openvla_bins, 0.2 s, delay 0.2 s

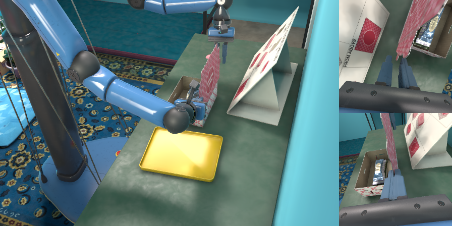R 99 -38 1254, 36 -26 90, 93 17 -32, 1. L 198 -207 1450, 1 93 37, -97 -7 21, 18. Base. Camera 956, -5 -75 -66

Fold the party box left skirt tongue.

128 128 128 128 128 128 0 128 129 127 128 128 128 0 128 128 128
